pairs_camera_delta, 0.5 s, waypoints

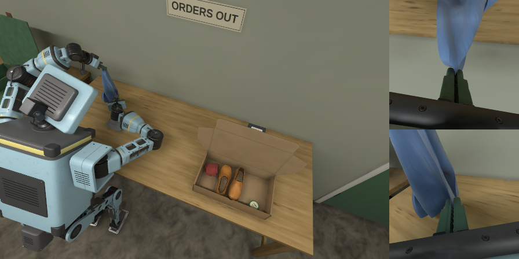R -553 -222 1341, -29 -59 75, 96 -19 22, 2. L -582 -397 1205, 28 9 95, -84 -46 29, 3. Base. Camera 1071, 6 -60 -79

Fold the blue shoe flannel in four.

R: position x=+13 y=+5 z=-20 rotation rx=-2.4 ry=+0.7 rz=-4.8 grip=-2 | L: position x=-8 y=+5 z=-13 rotation rx=-2.3 ry=-2.8 rz=-6.9 grip=-3 | base forward=+0 left=+0 turn_left=+0.0
